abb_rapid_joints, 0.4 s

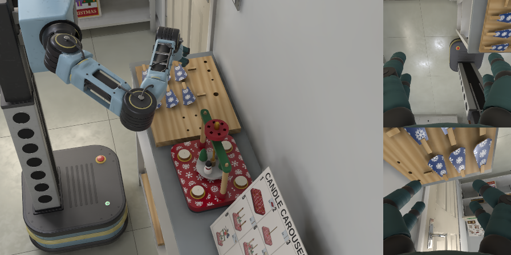R joints 72 54 -80 123 81 -60 -94, 423 -56 178, 16 50 -85, -95 31 0, 71, tips 18 -44 131, 19 44 131, -19 43 131, -19 -44 131. L joints 110 65 -89 116 -74 103 -37, 402 254 320, 0 0 -100, 0 -100 0, 112, tips 19 66 131, 19 -66 131, -19 -66 131, -19 66 131. Torso joints 726. Base. Camera 125 -1450 1475, 17 63 -76, 97 -22 4
T_ROB_R: MoveAbsJ [72.4,53.5,-80.4,123.3,80.7,-60.0,-93.7], vmax, fine, tool0;
T_ROB_R: g_MoveTo 71.1;
T_ROB_R: Set_thumb [18.3,-43.8,130.6];
T_ROB_R: Set_index [18.6,43.5,131.2];
T_ROB_R: Set_middle [-18.6,43.4,131.1];
T_ROB_R: Set_ring [-18.6,-43.7,131.0];
T_ROB_L: MoveAbsJ [110.2,65.3,-89.0,116.5,-73.6,103.4,-36.7], vmax, fine, tool0;
T_ROB_L: g_MoveTo 111.7;
T_ROB_L: Set_thumb [18.6,66.1,131.0];
T_ROB_L: Set_index [18.6,-66.1,131.0];
T_ROB_L: Set_middle [-18.6,-66.1,131.0];
T_ROB_L: Set_ring [-18.6,66.1,131.0];
Set_torso [725.8];
Set_base [0.0,0.0,0.0];

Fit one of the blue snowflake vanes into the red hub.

T_ROB_R: MoveAbsJ [65.6,36.3,-85.1,108.2,83.2,-49.9,-114.0], vmax, fine, tool0;
T_ROB_R: g_MoveTo 71.2;
T_ROB_R: Set_thumb [18.3,-44.0,130.6];
T_ROB_R: Set_index [18.6,43.9,131.2];
T_ROB_R: Set_middle [-18.6,43.7,131.1];
T_ROB_R: Set_ring [-18.6,-44.5,131.0];
T_ROB_L: MoveAbsJ [110.2,65.3,-88.9,116.5,-73.5,103.4,-36.7], vmax, fine, tool0;
Set_base [-0.2,0.0,0.0];
